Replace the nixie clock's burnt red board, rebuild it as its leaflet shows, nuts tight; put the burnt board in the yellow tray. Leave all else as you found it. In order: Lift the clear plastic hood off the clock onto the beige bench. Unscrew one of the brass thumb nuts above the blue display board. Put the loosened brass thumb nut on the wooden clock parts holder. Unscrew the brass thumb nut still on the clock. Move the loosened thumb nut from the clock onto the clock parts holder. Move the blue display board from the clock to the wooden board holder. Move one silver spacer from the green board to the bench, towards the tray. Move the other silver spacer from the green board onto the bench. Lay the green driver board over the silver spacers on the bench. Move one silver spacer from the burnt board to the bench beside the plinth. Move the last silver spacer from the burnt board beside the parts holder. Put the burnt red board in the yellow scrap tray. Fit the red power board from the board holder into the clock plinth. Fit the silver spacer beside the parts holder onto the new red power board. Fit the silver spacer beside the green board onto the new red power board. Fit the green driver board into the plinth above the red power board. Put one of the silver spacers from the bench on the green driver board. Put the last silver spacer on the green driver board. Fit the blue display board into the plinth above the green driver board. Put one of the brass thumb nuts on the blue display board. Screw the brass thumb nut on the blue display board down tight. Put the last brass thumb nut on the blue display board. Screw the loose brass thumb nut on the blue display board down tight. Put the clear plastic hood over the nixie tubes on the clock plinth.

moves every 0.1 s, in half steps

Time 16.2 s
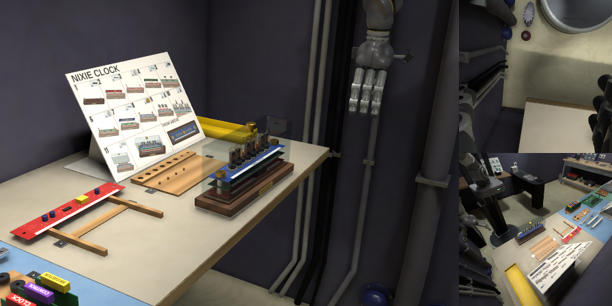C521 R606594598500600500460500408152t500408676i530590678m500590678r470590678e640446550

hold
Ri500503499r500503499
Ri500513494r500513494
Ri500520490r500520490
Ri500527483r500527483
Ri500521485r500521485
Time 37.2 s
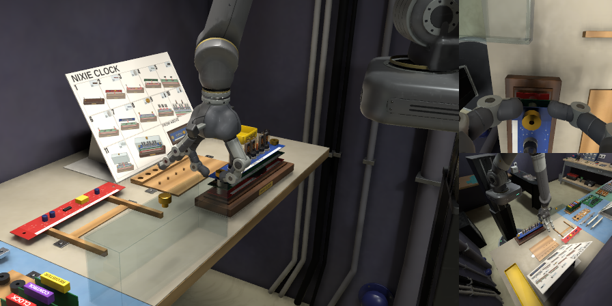C521 R494615503500600500415500553028t500473658i530623659m500524659r470624657e532454505

R516500520m500501501
R534498522m500502501
R528500535
R507500545
R498500538t500503499
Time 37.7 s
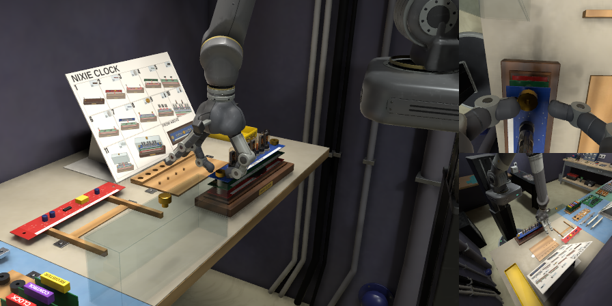C521 R499615511500600500415500553033t500469659i530623659m500525660r470624657e533453510

R526500499t500504498
R556500464t500505498
R532498463t500502499
R488498479t500500501i500503497
R472502481t500499501
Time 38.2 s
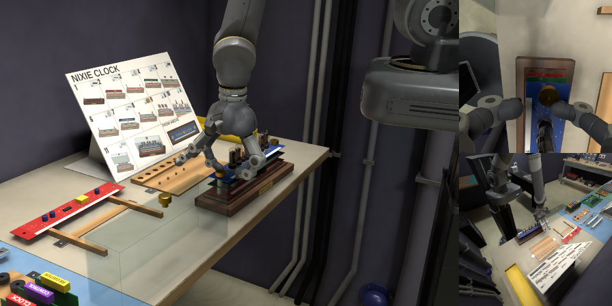C521 R504614507500600500416500554032t500473657i530623659m500528661r470624657e535452507

R477502469m500497499
R494500463m500496499
R502498466
R487500489m500494498
R472500513
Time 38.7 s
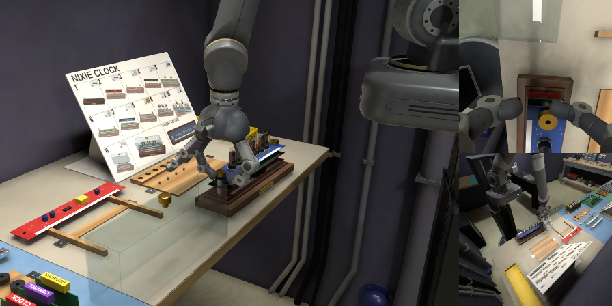C521 R501615500500600500415500553031t500472658i530622659m500527661r470624657e533453502

R487500531m500498499
R510500535m500501500
R516500522
hold
hold
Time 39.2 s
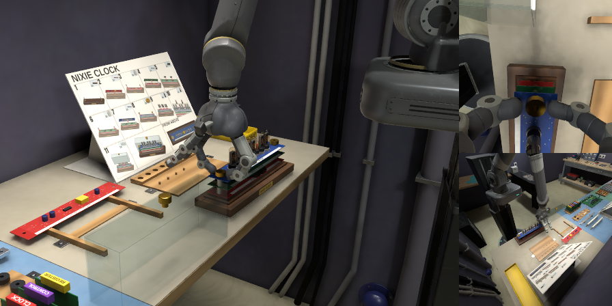C521 R500615506500600500415500553029t500472658i530622659m500525660r470624657e533453507

hold
hold
R510498517
R521500530
R533500512
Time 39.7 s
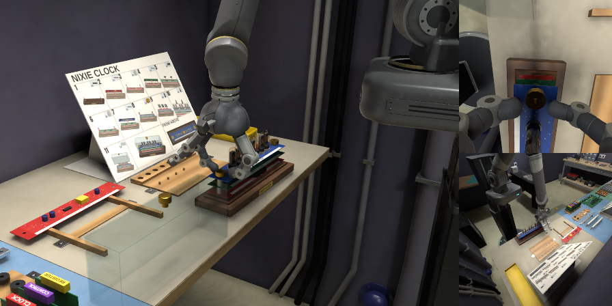C521 R502615509500600500415500553029t500472658i530622659m500525660r470624657e534452509

R534500486
R509500477
R480500484
R470500479
R475500467m500498500
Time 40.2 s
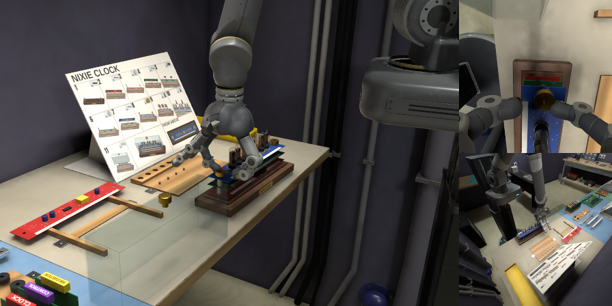C521 R502615506500600500416500554032t500472658i530622659m500528660r470624657e534452506

R492500461m500497500
R500500468m500495499
R470500503
R440500532m500494498
R466500532m500499499
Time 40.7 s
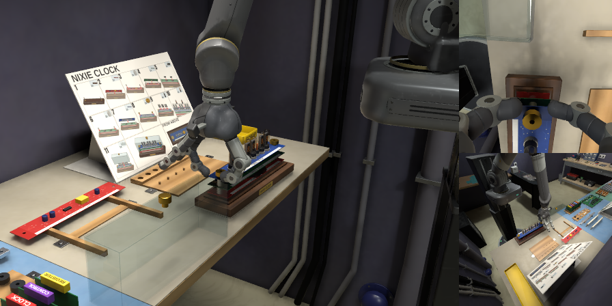C521 R494615503500600500415500553029t500472658i530622659m500524660r470624657e532454505

R514500518m500501500
R534498522
R528500535t500502499
R505502543
R498500536
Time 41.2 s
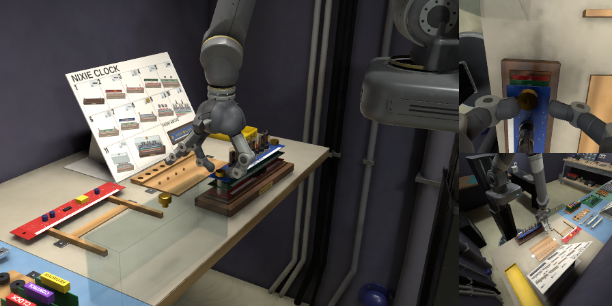C521 R499615511500600500415500553032t500470659i530622659m500525660r470624657e533453510

R526500499t500504498
R556500464
R532498463t500501499
R488498481
R472502479t500499501
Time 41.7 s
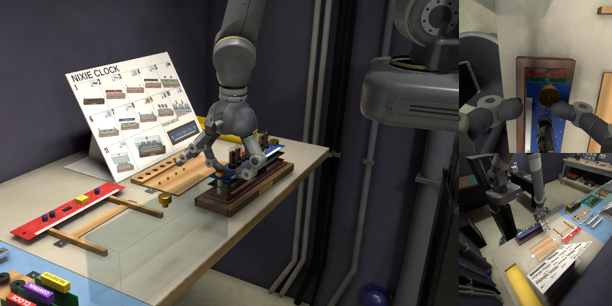C521 R504614507500600500416500554032t500473657i530622659m500528661r470624657e535452507

R477502469m500497499
R494500463
R500500468m500495498
R470500501m500494498
R440500534m500494498
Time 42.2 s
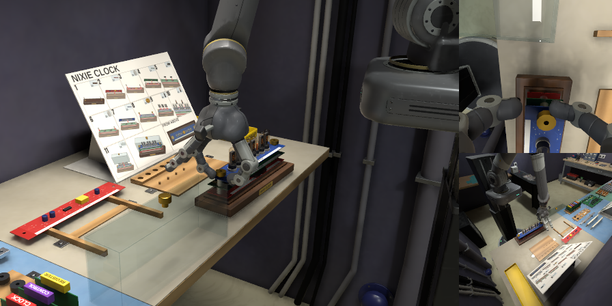C521 R498615501500600500415500553030t500472658i530622659m500525660r470624657e533453503

R466500532m500499500
R514500518m500501501
R534498522m500502501
R528500535t500502499
R507502543
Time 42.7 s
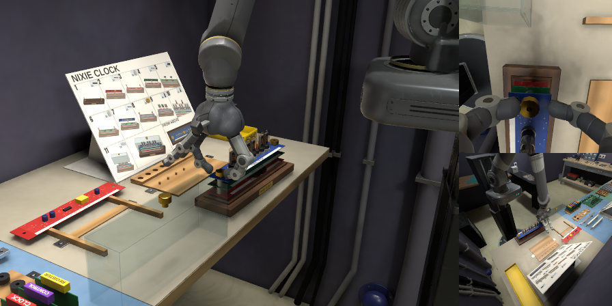C521 R499615508500600500415500553031t500470659i530622659m500525660r470624657e533453508

R498500536
R526498499t500504498
R556500464
R532500463t500502500
R488500481t500500501
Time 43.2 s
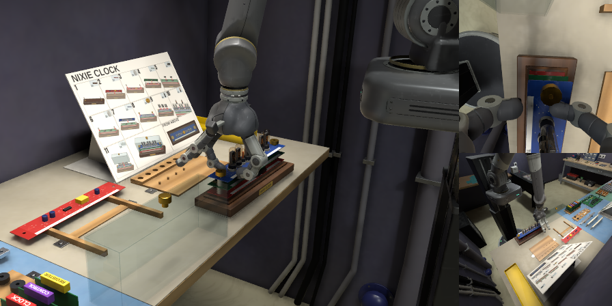C521 R506615507500600500416499554031t500473657i530622659m500528661r470624657e535451507

R472500481
R477500469t500499500m500497499
R494500463
R500500468m500495498
R468500500
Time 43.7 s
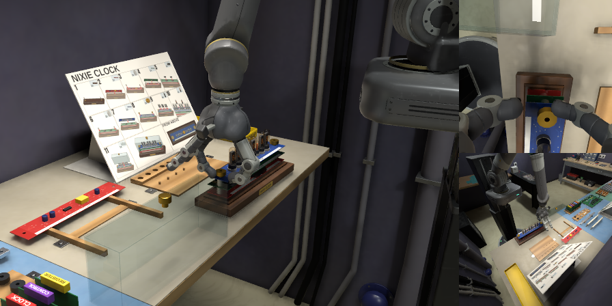C521 R501615500500600500415500553033t500473658i530622659m500529661r470624657e534452502

R438500531m500494497
R466500532m500499499
R516500518m500501500
R534498522m500502501
R528500535m500501501
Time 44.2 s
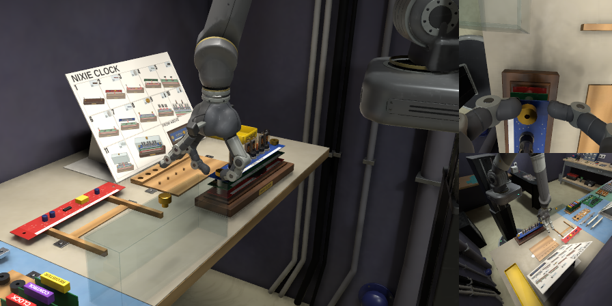C521 R497614506500600500415500553031t500471658i530622659m500525659r470624657e533453506

R507502543
R498500538t500503499
R526498501t500504499
R556500464t500505499
R534500464t500502499
